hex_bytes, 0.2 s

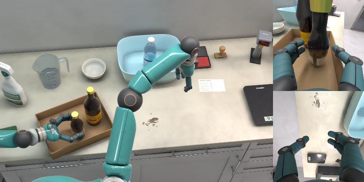R 223 1362 1008, 1 100 1, -25 -1 97, 51, tips 0 -35 145, 12 33 146, -12 33 146. L -234 1545 899, 84 30 44, 46 0 -89, 76, tips 0 47 145, 12 -46 147, -12 -46 146. Camera 1630, 2 82 58, 100 -2 0

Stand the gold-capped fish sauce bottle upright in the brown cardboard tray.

800800800800800800984800800800800800800800800800800800800800800800659800800800800800800800800800
